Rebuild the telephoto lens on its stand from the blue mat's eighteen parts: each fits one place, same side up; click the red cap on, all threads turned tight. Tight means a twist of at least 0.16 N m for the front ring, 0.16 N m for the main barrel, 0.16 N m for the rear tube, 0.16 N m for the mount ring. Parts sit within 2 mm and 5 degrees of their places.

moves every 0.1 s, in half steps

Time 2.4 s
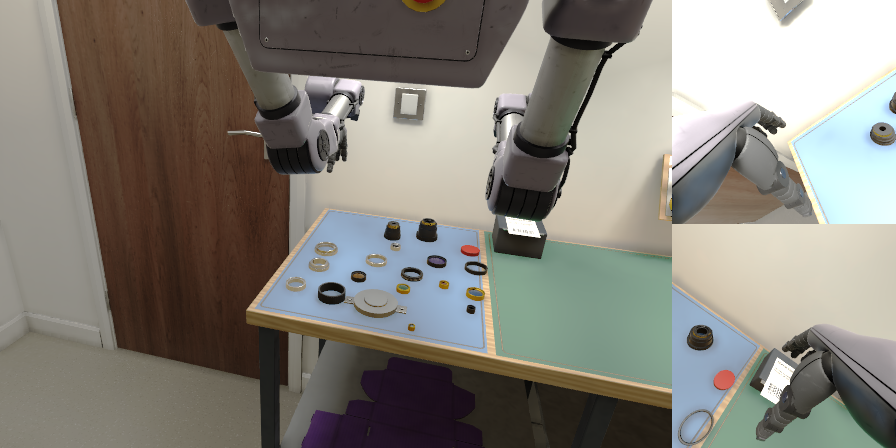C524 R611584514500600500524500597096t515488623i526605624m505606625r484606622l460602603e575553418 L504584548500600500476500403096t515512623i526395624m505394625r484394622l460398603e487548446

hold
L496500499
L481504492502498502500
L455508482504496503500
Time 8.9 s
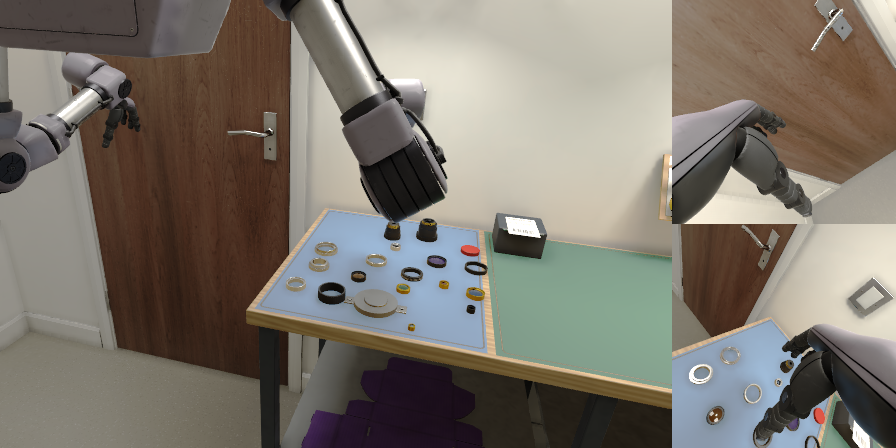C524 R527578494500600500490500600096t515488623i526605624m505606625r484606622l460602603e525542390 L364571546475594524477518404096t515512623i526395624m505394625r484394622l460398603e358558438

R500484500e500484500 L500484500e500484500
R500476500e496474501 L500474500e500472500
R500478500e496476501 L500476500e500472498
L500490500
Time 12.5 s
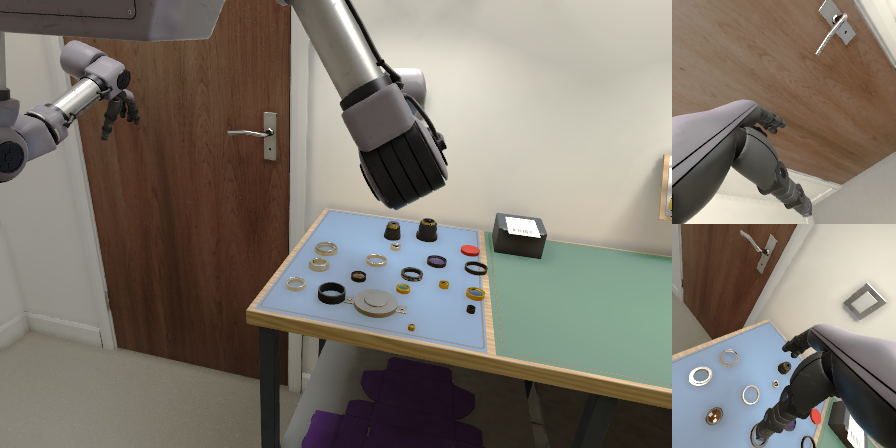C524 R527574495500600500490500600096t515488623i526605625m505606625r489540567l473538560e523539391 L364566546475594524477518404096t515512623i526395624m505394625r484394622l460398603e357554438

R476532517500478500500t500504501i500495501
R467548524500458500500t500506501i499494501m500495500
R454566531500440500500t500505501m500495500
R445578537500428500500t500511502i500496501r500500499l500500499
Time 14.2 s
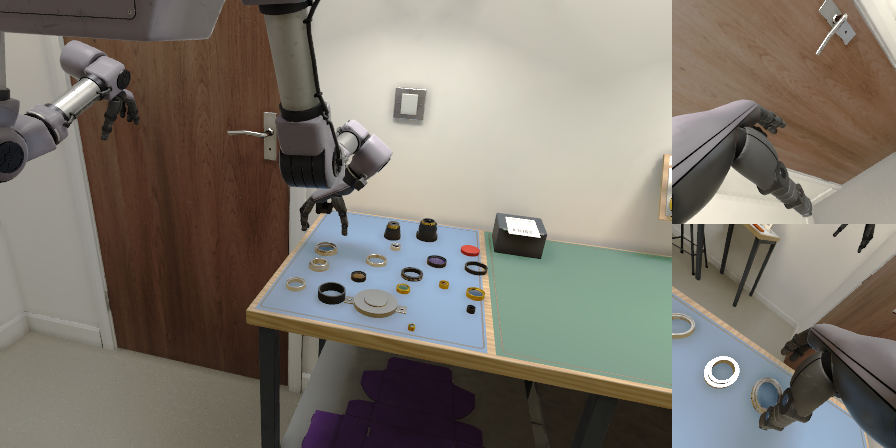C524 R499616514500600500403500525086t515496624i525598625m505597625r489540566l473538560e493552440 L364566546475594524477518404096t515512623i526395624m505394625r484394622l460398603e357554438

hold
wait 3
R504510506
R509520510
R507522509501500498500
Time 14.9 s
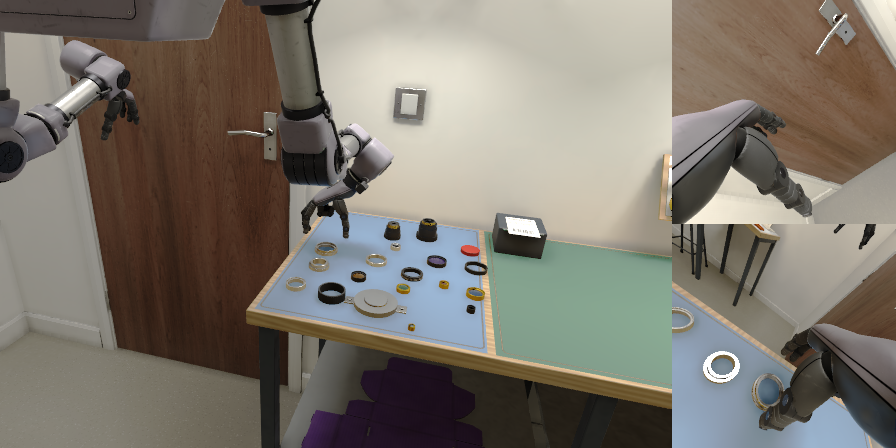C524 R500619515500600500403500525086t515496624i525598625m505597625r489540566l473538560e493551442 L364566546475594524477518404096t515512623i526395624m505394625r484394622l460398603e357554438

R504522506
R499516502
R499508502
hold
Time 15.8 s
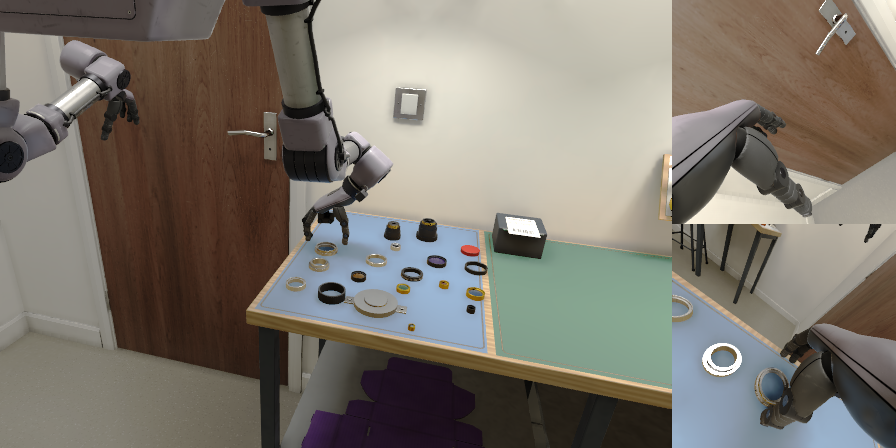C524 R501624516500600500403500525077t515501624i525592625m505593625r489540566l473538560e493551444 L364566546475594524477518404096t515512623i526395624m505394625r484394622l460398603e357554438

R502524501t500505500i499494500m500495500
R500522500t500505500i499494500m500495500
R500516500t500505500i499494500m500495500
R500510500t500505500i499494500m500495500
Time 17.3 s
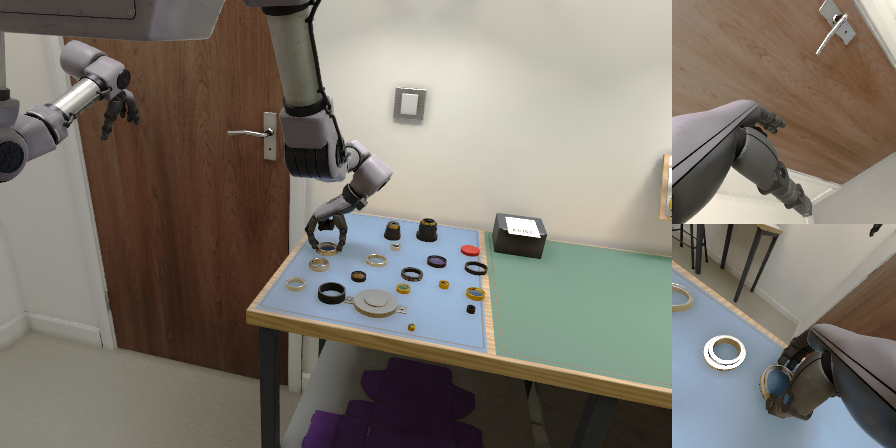C524 R501629516500600500403500525048t515514624i523576625m505578625r489540564l473538558e494550446 L364566546475594524477518404096t515512623i526395624m505394625r484394622l460398603e357554438

R501482498500498500500r500501498l500501498
R504468491500492500500t501508499r500501498l500501498
R511458476500486500500r500501498
R523466451500480500500t500506500i500495500m500496500l500500499
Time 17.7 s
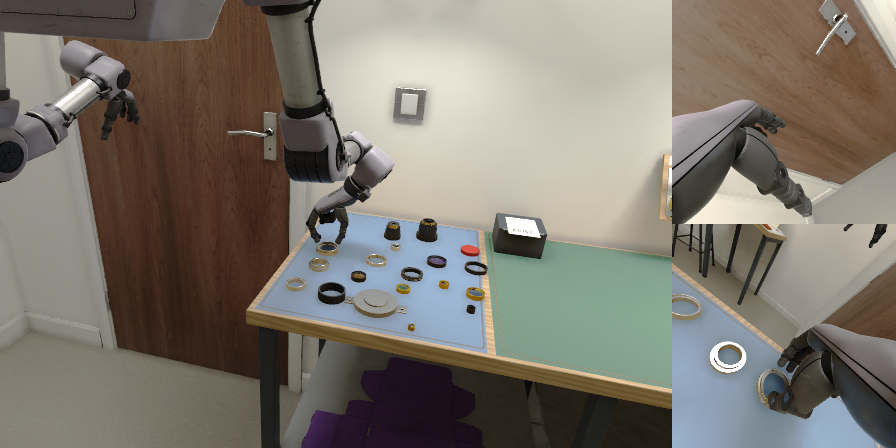C524 R502622513501600500402501519037t516522623i523573625m505573624r489541561l473539555e494551443 L364566546475594524477518404096t515512623i526395624m505394625r484394622l460398603e357554438

R536478424500474500500t500506500i500495500m500496500r500500498l500500499
R536492422499474502500t499499501i500499500m500500501r500499506l500499505
R520498454t500500501i500498500m500498501r500499506
Rt500502501i500497501m500497501
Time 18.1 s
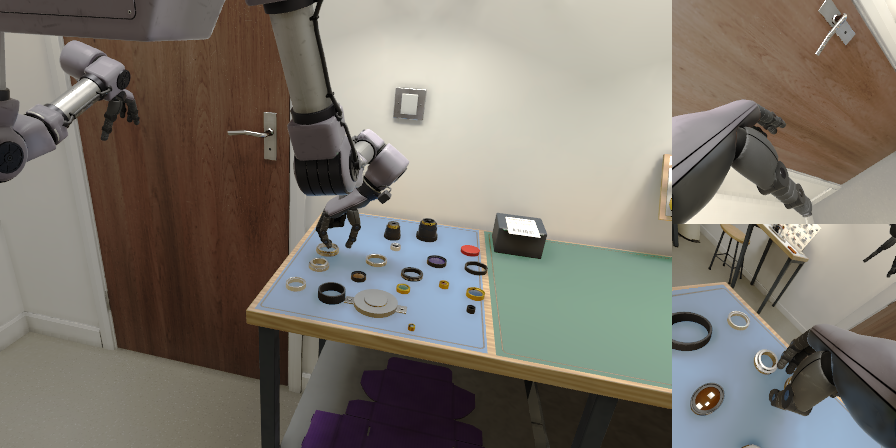C524 R508619499500600501400500503032t515524624i523569625m505571625r489540565l473538559e500552432 L364566546475594523477518404096t515512623i526395624m505394625r484394622l460398603e357554438

Rt500504500m500495500l500500501
Rt500505500i500495500m500495500
Rt500505500i499493500m500495500
Rt500505500i499493500m500495500
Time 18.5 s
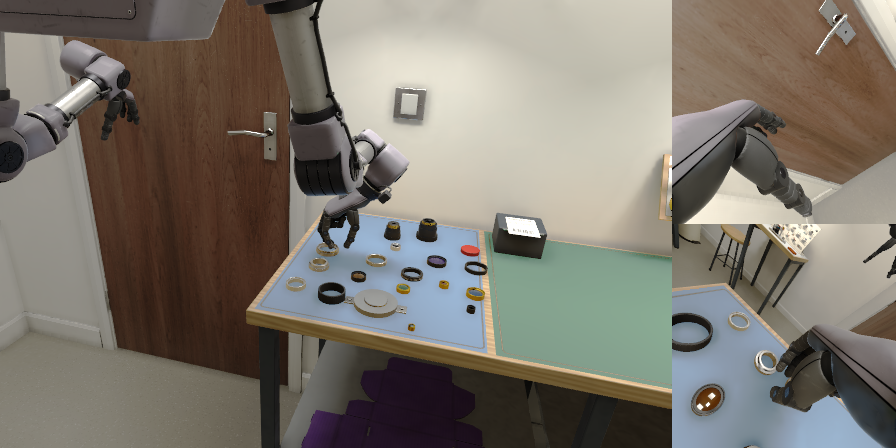C524 R508619499500600500400500503020t515529625i522563626m505565625r489540566l473538560e500552432 L364566546475594524477518404096t515512623i526395624m505394625r484394622l460398603e357554438

Rt500504500i499494500m500495500
Rt500505500i499493500m500495500
Rt500505500i499493500m500495500
Rt500505500i499493499m500495500
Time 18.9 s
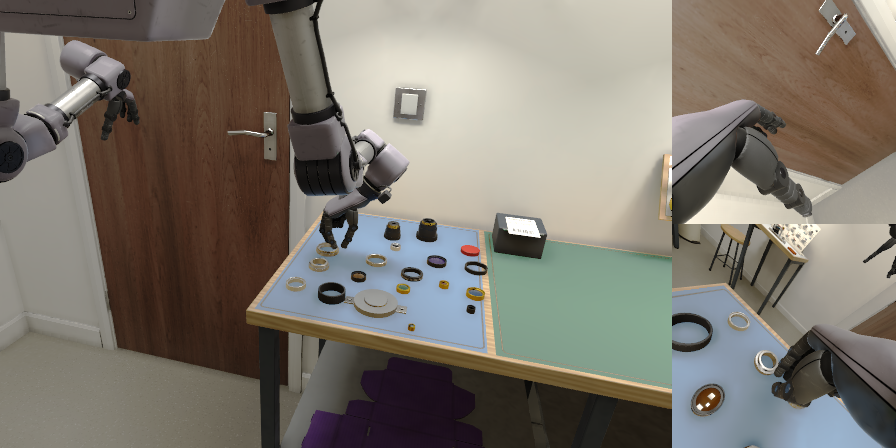C524 R508619499500600500400500503007t515535625i521555626m505559625r489540566l473538560e500552432 L364566546475594524477518404096t515512623i526395624m505394625r484394622l460398603e357554438

Rt500505500m500495500
R498500506t500497500i501508500m500503500
R492500514t500492500i501514501m500508500
R481502531t500489500i501515501m500512500
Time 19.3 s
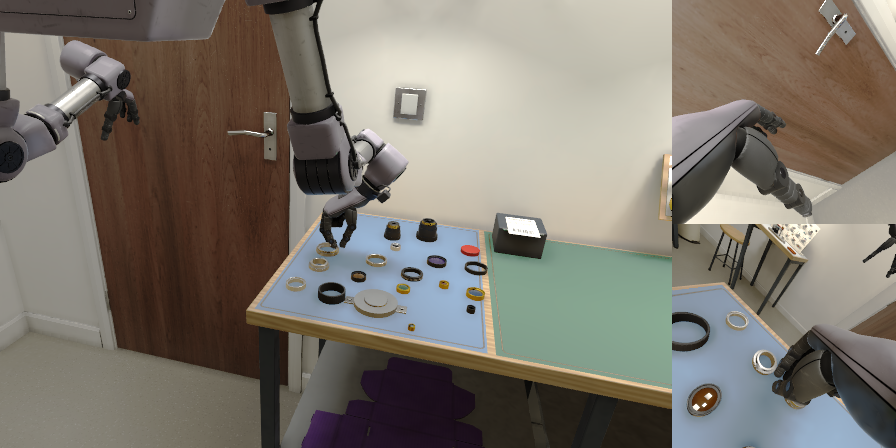C524 R507619501500600500400500504009t515535625i521559626m505559625r489540566l473538560e499552434 L364566546475594524477518404096t515512623i526395624m505394625r484394622l460398603e357554438

R472504551t500488500i501512500m500512500
R466504562t500488500i501511499m500511500
R466506560t500488500i501511499m500511500
R475510544t500489500i501511500m500511500
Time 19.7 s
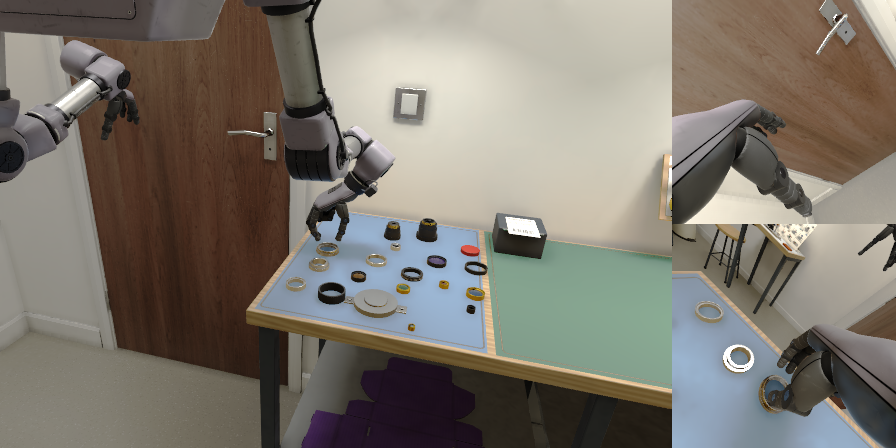C524 R500621513500600500400500503039t515520625i523574625m505574625r489540566l473538560e494550446 L364566546475594524477518404096t515512623i526395624m505394625r484394622l460398603e358554438

R486514525t500489500i501511500m500511500
R494514510t500489500i501511500m500511500
R499508504t500489500i501511500m500511500
Rt500489500i501510500m500511500
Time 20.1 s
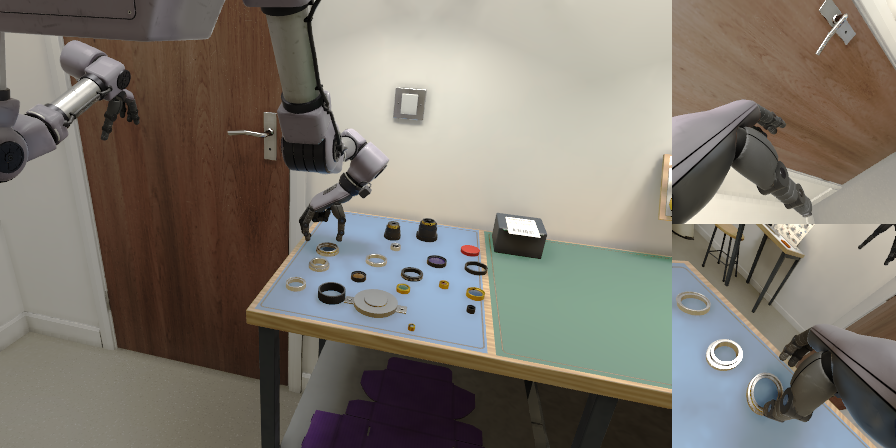C524 R498623517500600500400500503067t515506625i524588625m505588626r489540566l473538560e492548451 L364566546475594524477518404096t515512623i526395624m505394625r484394622l460398603e358554438

R500502500t500490500i501509500m500509500
hold
hold
hold
hold
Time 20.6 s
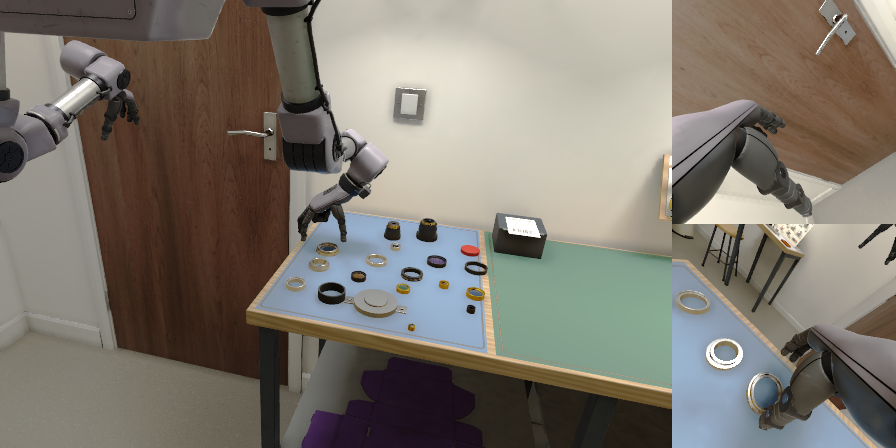C524 R498623517500600500400500503086t515496625i525597626m505597626r489540566l473538560e492548451 L364566546475594524477518404096t515512623i526395624m505394625r484394622l460398603e357554438

R505502498t500502500i500497500m500497500
R510506497t500505500i500495500m500495500
R510508495t500503500
R510510497t500503500i500496500m500495500
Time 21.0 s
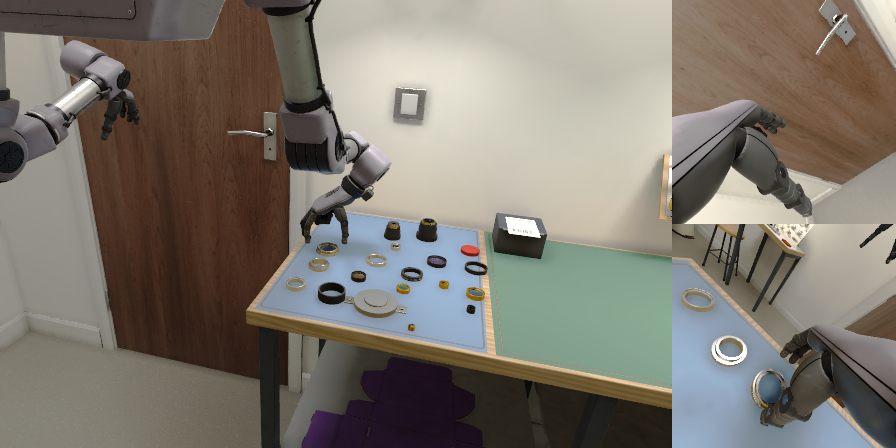C524 R500625516500600500400500504077t515500625i525592625m505592626r489540566l473538560e493548451 L364566546475594524477518404096t515512623i526395624m505394625r484394622l460398603e357554438

R507510498t500503500i500496500
R504508500
R501512498t500502500
R501518498t500499500m500499500
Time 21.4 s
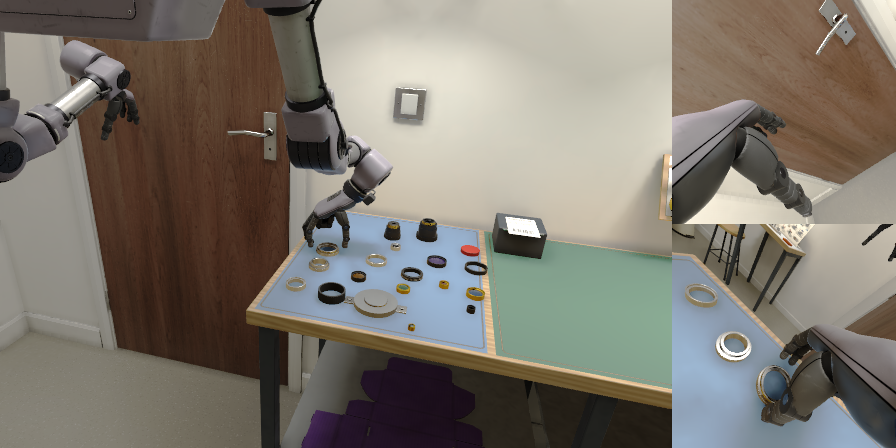C524 R501628515500600500400500504071t515503625i524589625m505589626r489540566l473538560e494547452 L364566546475594524477518404096t515512623i526395624m505394625r484394622l460398603e357554438

R500518500t500504500i500497500m500496499r500500499l500500499
R499514502t500501500i500499500m500499500r500499500l500500499
R500508500i500499500m500499500r500499500
R500504500t500500499i500501500m500502500r500500501l500500501
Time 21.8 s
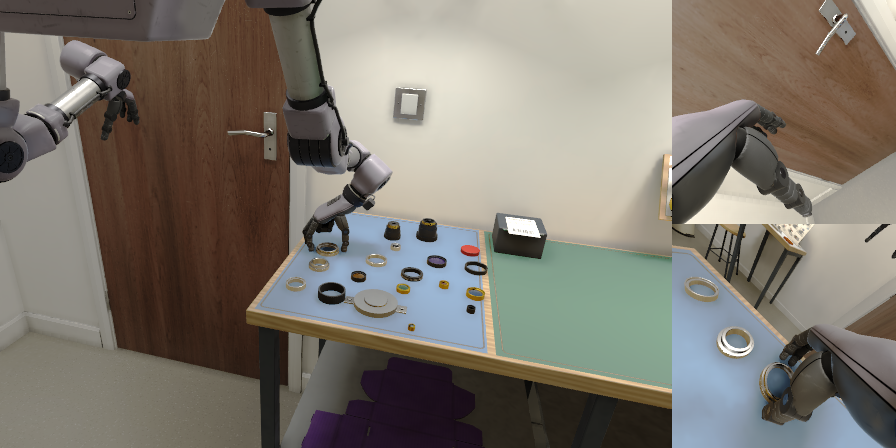C524 R501630516500600500400500503068t515505625i524587625m505587625r489539566l473538559e495547454 L364566546475594524477518404096t515512623i526395624m505394625r484394622l460398603e357554438

Rl500500501
Ri500501500
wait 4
R497500501
hold
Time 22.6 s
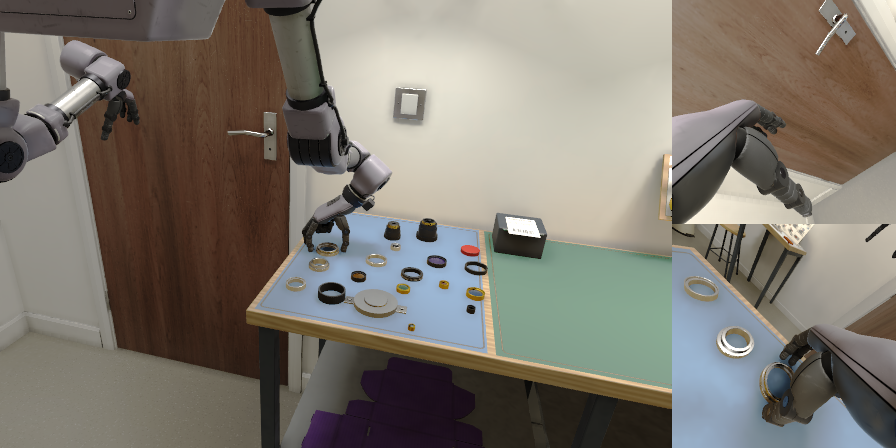C524 R501630516500600500400500503068t516505624i524588625m505589625r489540567l473538560e495546454 L364566546475594524477518404096t515512623i526395624m505394625r484394622l460398603e357554438

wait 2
Rt499504500i500499500m500498500
Rt499507500i500495500m500495500
hold
Rt500506500i500495500m500495500
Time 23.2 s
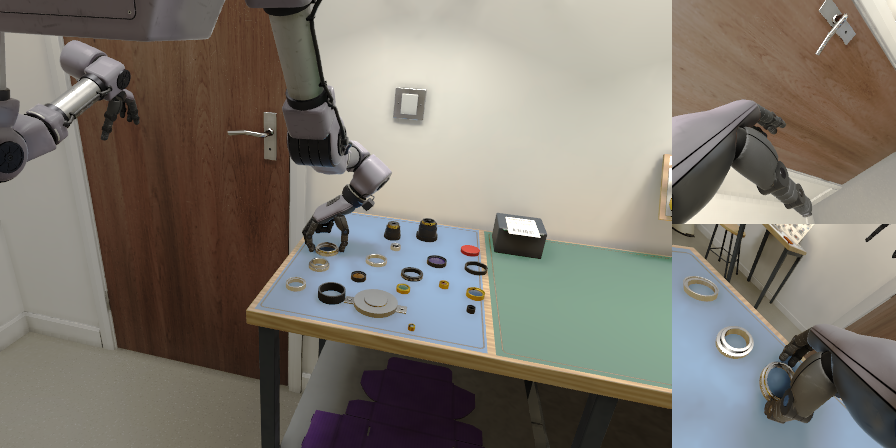C524 R501630516500600500400500503059t515510624i524584625m505585625r489540567l473538560e495546454 L364566546475594524477518404096t515512623i526395624m505394625r484394622l460398603e357554438

Rt500505500i500495500m500495500
Rt500505500i500495500m500495500
Rt500502500i500499500m500499500r500500499
Rt501508500i500497500m500498500r500500498l500500498
Rt501515499i500495500m500495499r500500497
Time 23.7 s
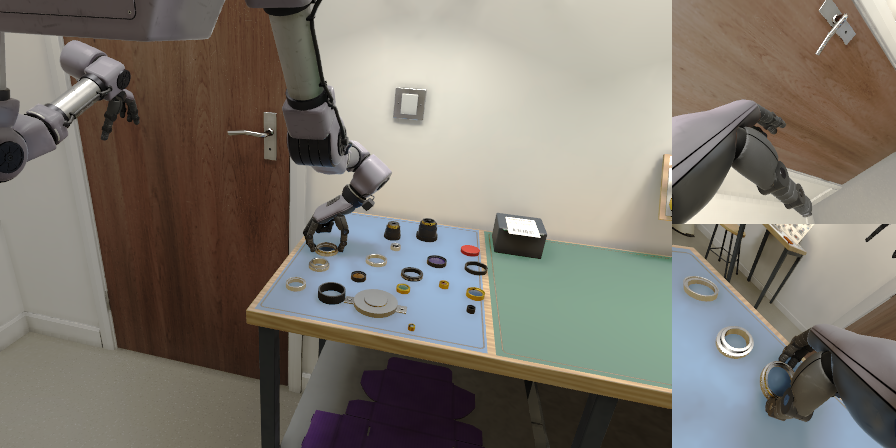C524 R501630516500600500400500503054t515513624i524582626m505582625r489540565l473538559e495546454 L364566546475594524477518404096t515512623i526395624m505394625r484394622l460398603e357554438

Rt501517498i500493499m500493498r500500497l500500497
Rt501517498i499491499m500491498r500500497
Rr500500497l500500498
Rr500500497l500500498
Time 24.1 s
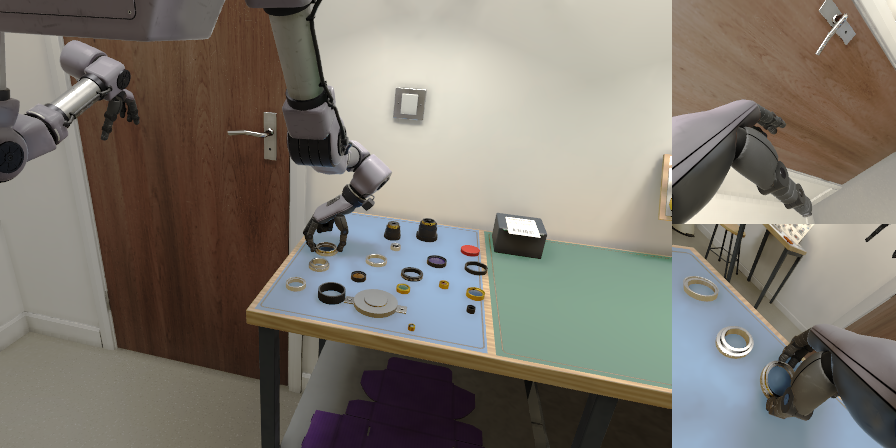C524 R501630516500600500400500503052t514514624i524582625m505581625r489540561l473538556e495546454 L364566546475594524477518404096t515512623i526395624m505394625r484394622l460398603e357554438

Rr500500497l500500498
hold
R500500500t502516498m500492499r500501497l500501498
R500492500
R501484496
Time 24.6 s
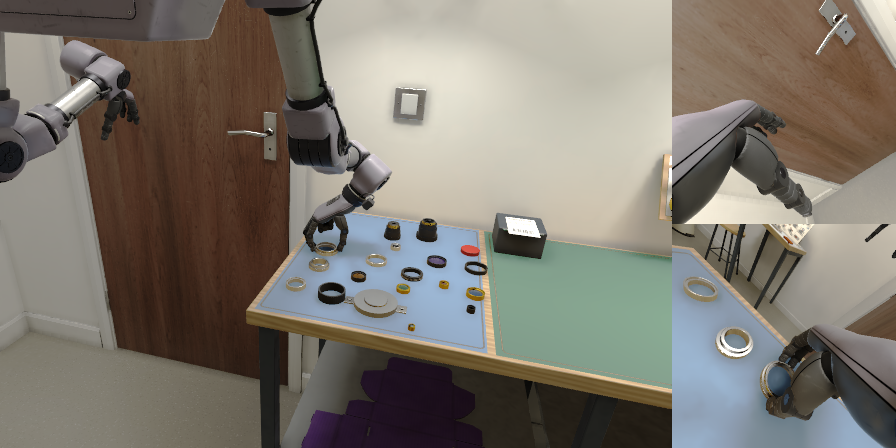C524 R501629516500600500400500504051t515515624i524581625m505581625r488541557l473538553e494547454 L364566546475594524477518404096t515512623i526395624m505394625r484394622l460398603e357554438

R507478481500494500500r500501499l500501498
R515474465500490500500
R528478444500486500500
R536486424498482499500r500501499l500501499
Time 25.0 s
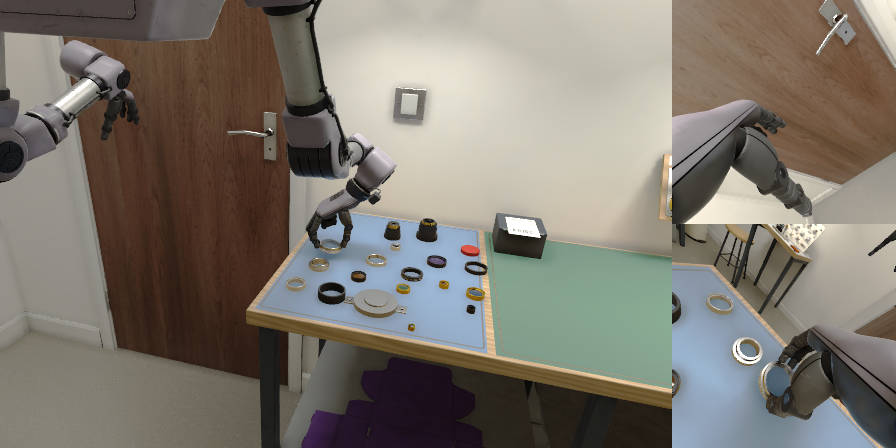C524 R504624509500600501400500497050t515515624i524581625m505580625r488542556l472539551e496550445 L364566546475594524477518404096t515512623i526395624m505394625r484394622l460398603e357554438

R543492405498478499500
R548492398500476500500
R552492393500476500500
R550492393499476502500
